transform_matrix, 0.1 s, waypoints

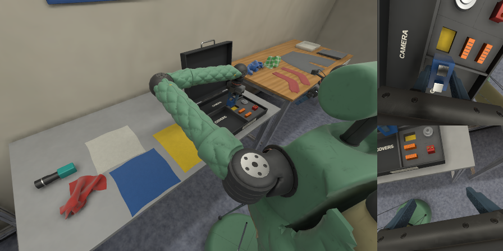R 520 -363 234, 36 22 -91, 50 -86 0, 110. L 728 -39 120, -1 0 -100, -84 -54 0, 40. Base. Camera -131 481 772, 70 -18 -69, -22 -98 4
right matrix: 0.783 0.504 0.364 0.520 0.455 -0.864 0.215 -0.363 0.423 -0.003 -0.906 0.234; gripper: 0.110
left matrix: 0.535 -0.845 -0.006 0.728 -0.845 -0.535 0.001 -0.039 -0.004 0.004 -1.000 0.120; gripper: 0.040
base: 0.000 0.000 0.000

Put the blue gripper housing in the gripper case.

right matrix: 0.788 0.496 0.365 0.520 0.449 -0.868 0.212 -0.363 0.422 -0.003 -0.907 0.234
left matrix: 0.498 -0.867 0.005 0.741 -0.867 -0.498 -0.003 -0.065 0.005 -0.003 -1.000 0.115; gripper: 0.033
base: 0.000 0.000 0.001
